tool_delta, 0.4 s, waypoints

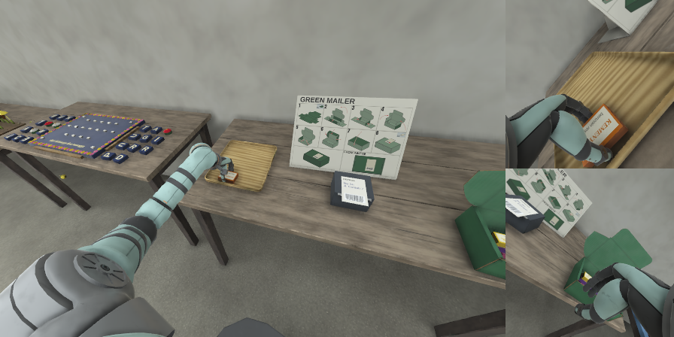R 484 403 74, 8 99 12, 56 -14 82, 22, tips 13 22 104, 18 57 105, 4 57 105. L -149 557 566, 0 100 0, -38 0 -92, 48, tips 13 -4 105, 18 -64 106, 4 -65 106. Base. Head 31 36. Camera 1357, -5 68 73, 100 7 0

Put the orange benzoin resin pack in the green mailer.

R500500500500500499500t500500500i500499500m500500500 L500500487500500500483t501487499i500507499m500504499 B500500500
